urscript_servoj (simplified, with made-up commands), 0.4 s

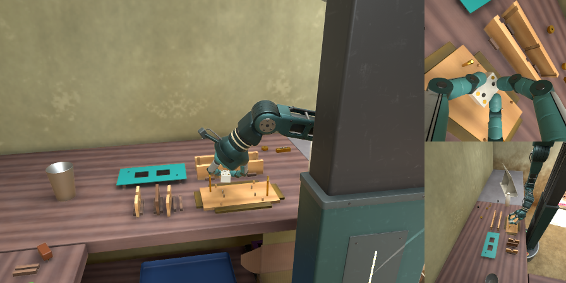R joints -85 -26 129 -14 -61 140, 216 223 86, 63 5 -77, 33 -92 20, 21, tips 0 -23 152, 10 6 148, -20 11 152. Torso joints 783. Base. Camera -621 358 534, 91 -11 -39, -13 -99 -3
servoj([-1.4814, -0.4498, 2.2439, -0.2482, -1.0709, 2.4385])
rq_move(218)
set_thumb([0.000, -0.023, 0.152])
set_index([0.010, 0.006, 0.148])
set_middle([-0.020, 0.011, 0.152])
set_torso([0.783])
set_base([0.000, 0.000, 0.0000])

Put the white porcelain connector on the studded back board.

servoj([-1.7154, -0.3673, 2.0638, -0.4638, -1.1532, 2.5761])
rq_move(244)
set_thumb([0.000, -0.015, 0.149])
set_index([0.010, 0.005, 0.148])
set_middle([-0.009, 0.005, 0.147])
set_base([0.000, 0.000, 0.0002])
